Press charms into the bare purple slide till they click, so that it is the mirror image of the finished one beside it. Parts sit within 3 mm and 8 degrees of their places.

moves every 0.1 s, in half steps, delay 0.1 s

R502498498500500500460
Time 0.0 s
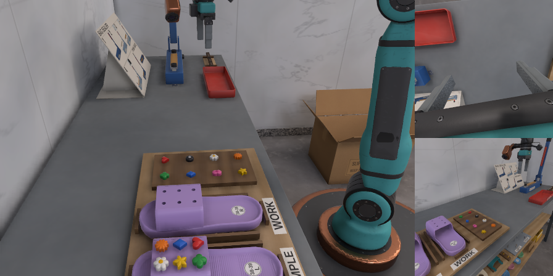C530 R497566525500600500523500403110

R508506473500500500460
R519518435500502500460
R527526399500504500460
R532530386500506500472
R532534386
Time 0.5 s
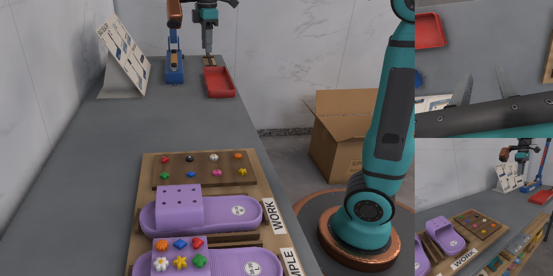C530 R500570510500600500521500402034

R532538386500504502500
R534538387500504502500
R534540387500506502500
R535540389498506500500
R535542389
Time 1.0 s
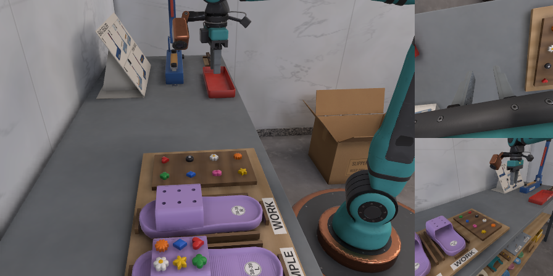C530 R507580485500600501517501402034

R537542389498504500500
R537544389498506502500
R537546391
R536548393498504500500
R536550393500504500500
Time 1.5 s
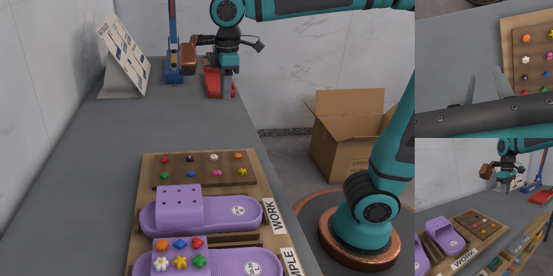C530 R513591460500600501514501401034

R538552394500506500500
R539556398498506502500
R538560402
R529550425498504500500
R518528457
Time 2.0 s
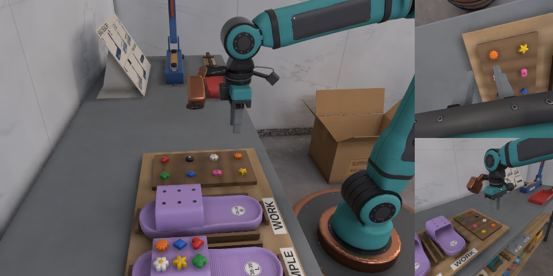C530 R519603437500600501510501401034

hold
hold
hold
hold
hold
R502496500
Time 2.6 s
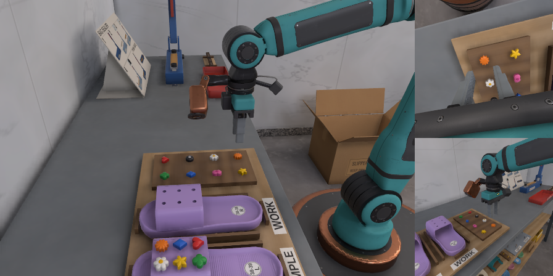C530 R520605435500600500510500400034

hold
hold
hold
R504536499
R504570499
R504578499
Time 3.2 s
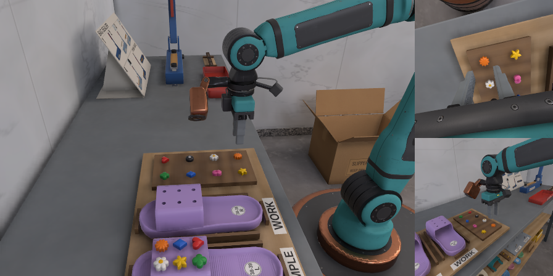C530 R520610435500600500510500400034

R502556500
R502532500
R502520500
R502510500
R502504500
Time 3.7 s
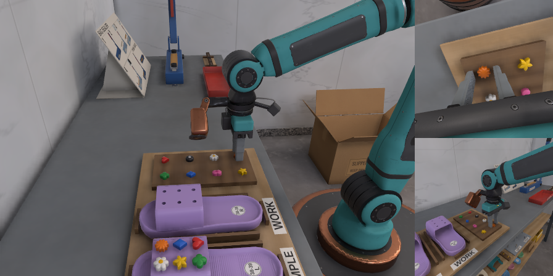C530 R520619435500600500510500400034

hold
R502498500500500502467
hold
R502498500
hold
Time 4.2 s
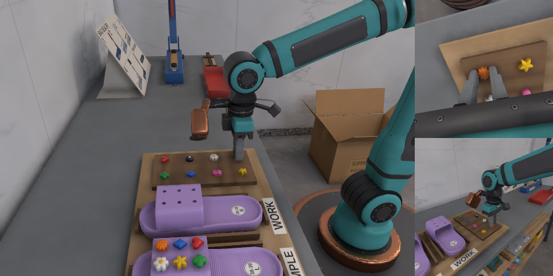C530 R520619435500600500510500400021

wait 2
R502474500
R499448496
R488424473
R471420444
R459430419
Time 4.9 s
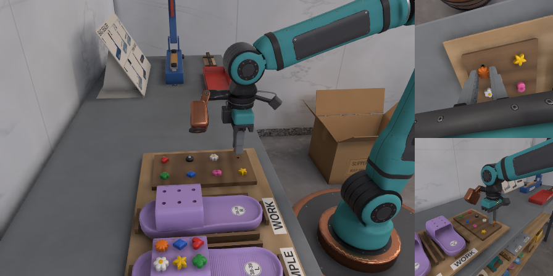C530 R518610432499600500510500400021

R452444405
R449456398
R447466396498500500500
R448474394
R446480392
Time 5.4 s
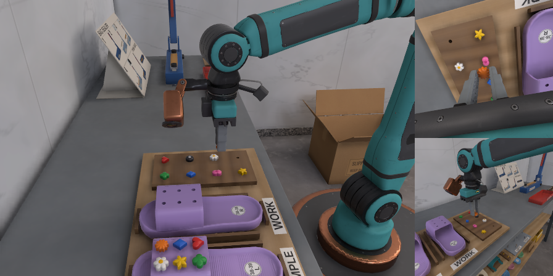C530 R505599412500600501510501400021

R446484392
R446488392
R446492392
R446494392
R444498391
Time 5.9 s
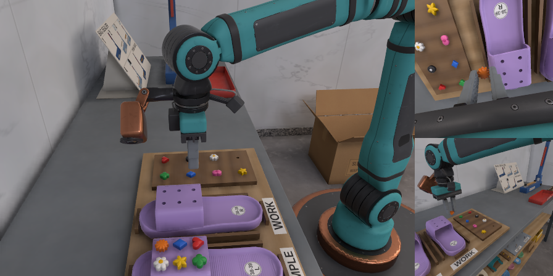C530 R489596389500600501510501400021

R449498396
R466500431
R485498468
R499496496
R502496502
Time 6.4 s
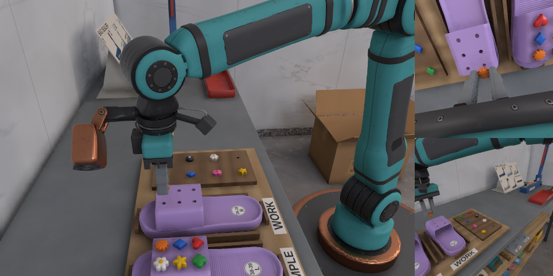C530 R479597374500600500510500400021

hold
hold
hold
hold
R501498504
hold
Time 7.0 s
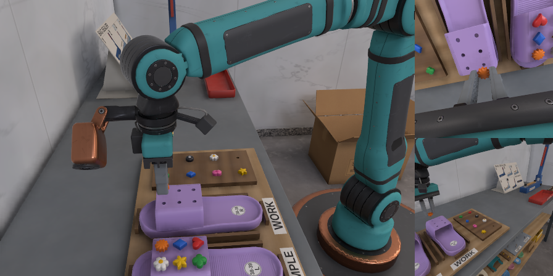C530 R479597374500600500510500400021

hold
hold
R500518500
R500538500
R500544500
R502536500
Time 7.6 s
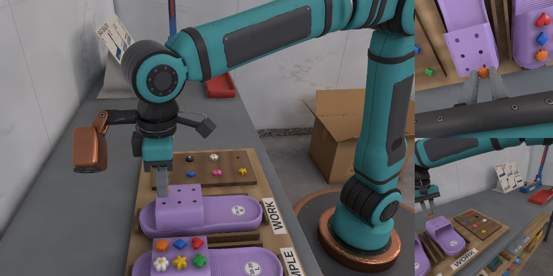C530 R478601374500600500510500400021

R502530502
R502530502
R502522502
R502518502
R502504502
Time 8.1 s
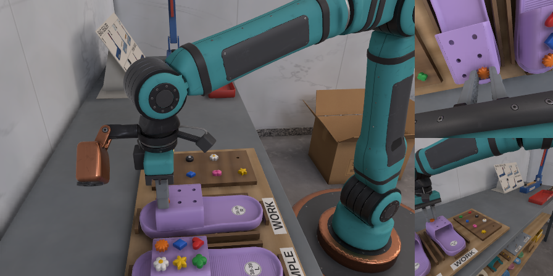C530 R478605374499600500510500400021

R502490502
R502486502
hold
hold
hold
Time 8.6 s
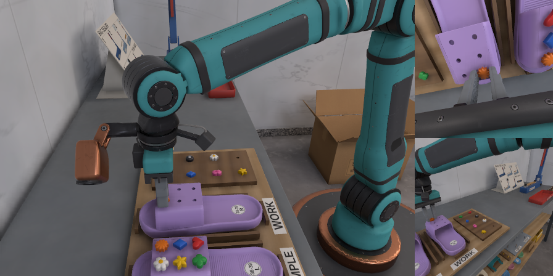C530 R478604374499600500510500400021

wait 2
R502502502
R502506502
R502506502
R502500500500502500510
R502498500500500500505
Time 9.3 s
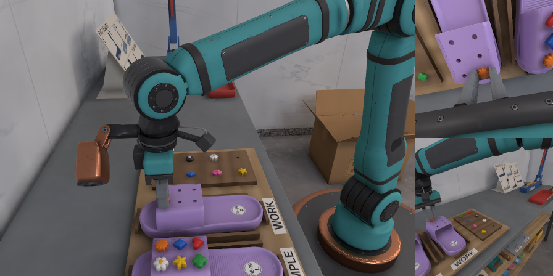C530 R478605374500600500509500400027

R502498500500500500500
hold
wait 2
R502472502
R502450509500500500508
R513450544
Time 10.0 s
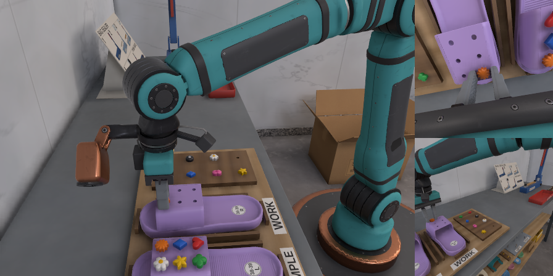C530 R478603374500600500509500400026

R524472585
R534488614
R536498623
R537504621
R537510621
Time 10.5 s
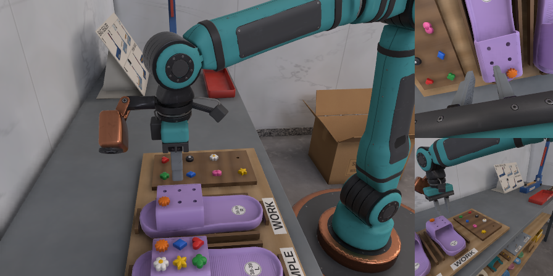C530 R487598393500600500509500400034

R537514621
R537520621
R535528618
R534536614
R533548608
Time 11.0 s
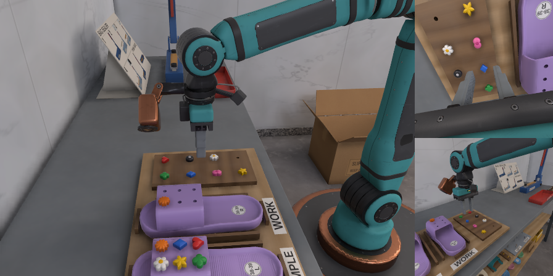C530 R498603419500600499509499400034

R530556597
R521544564
R510522531
hold
hold
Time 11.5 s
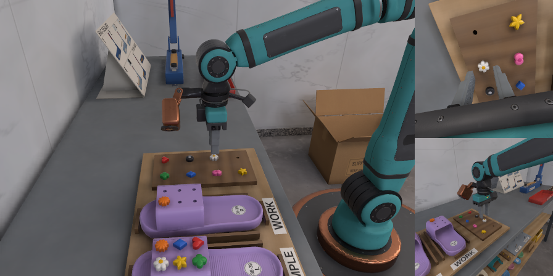C530 R504612433500600500509500400034

hold
hold
hold
R502498498
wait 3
R502518500
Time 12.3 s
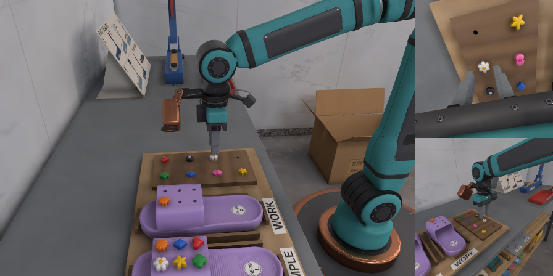C530 R504612433500600500509500400034

R502536500
R502540500
R502528500
R502512500
R502504500
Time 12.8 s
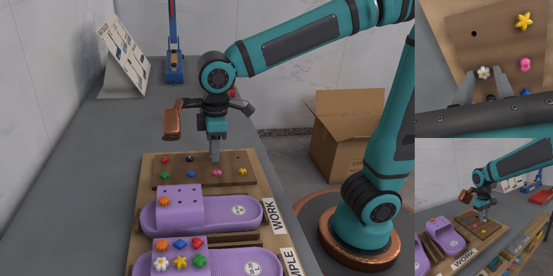C530 R504619433500600500509500400034

hold
R500500500500500500466
hold
R502498500
hold
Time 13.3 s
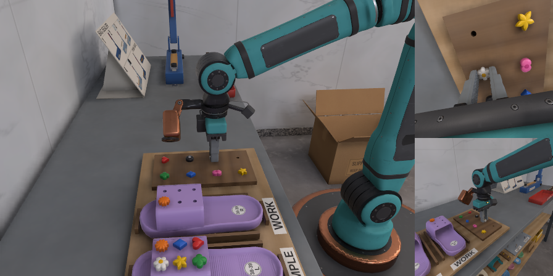C530 R504619433500600500509500400020

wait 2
R502472500
R499446496
R493424476
R482420451
R473428426
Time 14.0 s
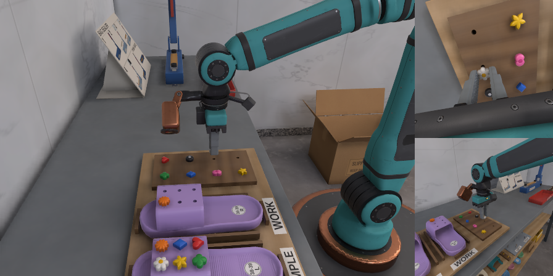C530 R503610431500600500509500400020

R469440411
R466454402
R465464398
R464474396
R462480393
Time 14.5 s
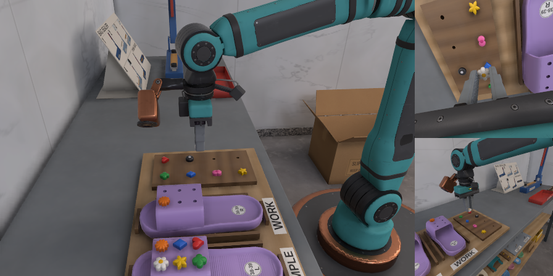C530 R493599411500600501509501400020

R462486393
R462490393
R462494395
R465498400
R476500431
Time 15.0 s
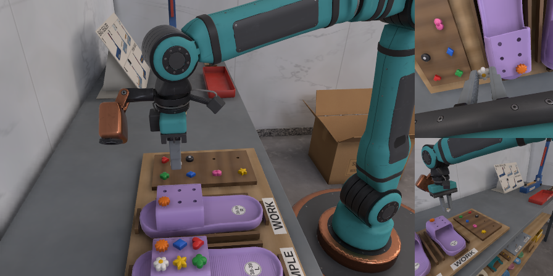C530 R481596389500600501509501400020

hold
hold
hold
hold
hold
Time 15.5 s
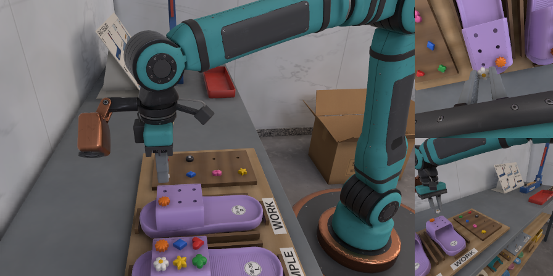C530 R478597382500600500509500400020

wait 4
R501520504
R501538504
R501546504
R502536502
R502530500
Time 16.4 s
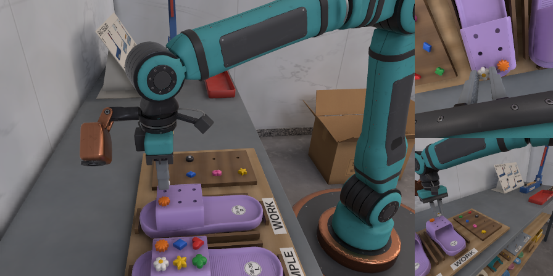C530 R478603383500600500509500400020

R502528500
R502522500
R502518502
R502504502
R502490502
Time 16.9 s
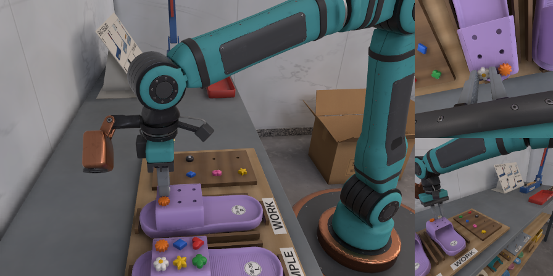C530 R478605383500600500509500400020

R502486500
hold
hold
hold
R502496502
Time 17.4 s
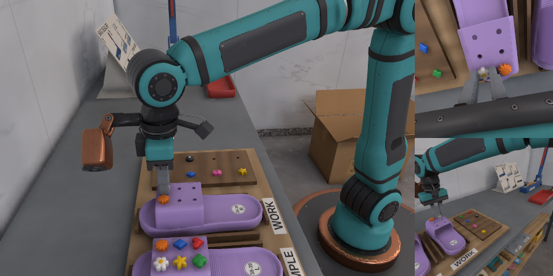C530 R478604383500600500509500400020

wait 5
R502502502
R502506502
R502506502
R502502500500500500510
R502498500500500500504
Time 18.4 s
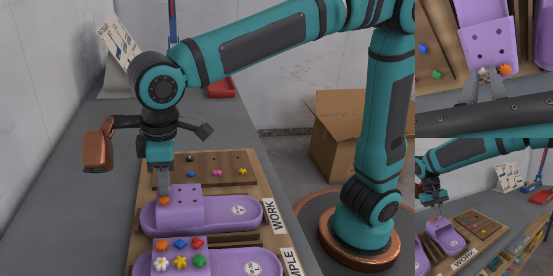C530 R478605383500600500509500400028

hold
hold
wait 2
R502472502
R502450509500500500510
R510450539
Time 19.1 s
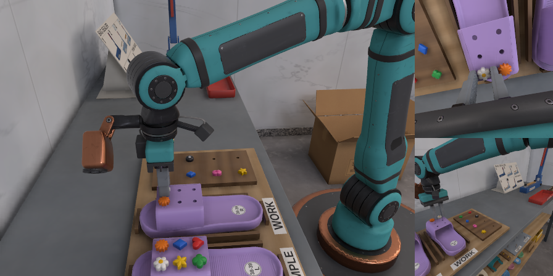C530 R478603383500600500509500400024

R518474574
R523498597
R526512604
R525526600
R522540595
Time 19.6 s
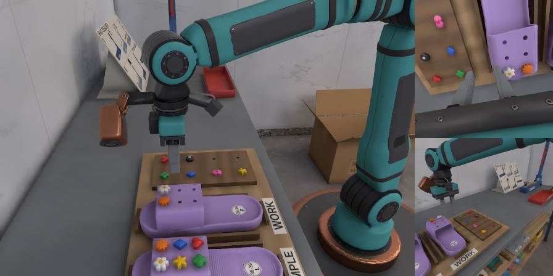C530 R484600399500600500509500400034

R520556584
R517566569
R513550544
hold
hold
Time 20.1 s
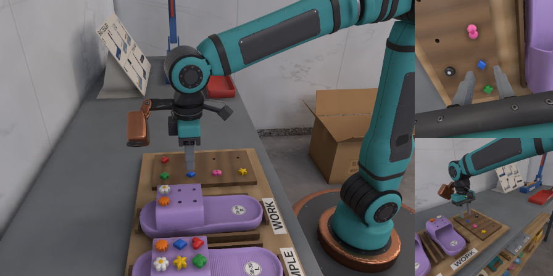C530 R490612414500600500509500400034

hold
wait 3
R500500500
hold
hold
hold
